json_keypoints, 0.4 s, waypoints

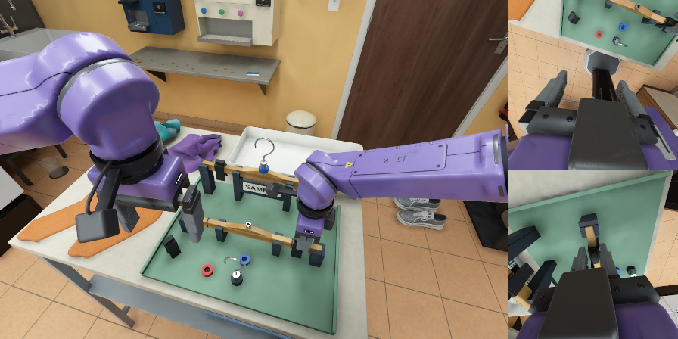R 446 -52 94, 0 0 -100, -99 11 0, 26. L 311 180 297, 0 0 -100, 0 -100 0, 94. Base. Camera 131 14 606, 71 12 -69, 16 -99 0
{"right": {"points": [446.4, -51.8, 213.5, 468.8, -54.5, 93.5, 423.3, -49.4, 93.6]}, "left": {"points": [310.7, 180.0, 416.7, 310.6, 122.9, 296.7, 310.6, 236.9, 296.7]}, "base": [0.0, 0.0, 0.000]}

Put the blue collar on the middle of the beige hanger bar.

{"right": {"points": [436.3, -17.9, 247.2, 459.7, -13.1, 127.2, 412.7, -21.7, 127.2]}, "left": {"points": [318.0, 246.2, 416.8, 327.4, 190.0, 296.8, 308.7, 302.5, 296.9]}}
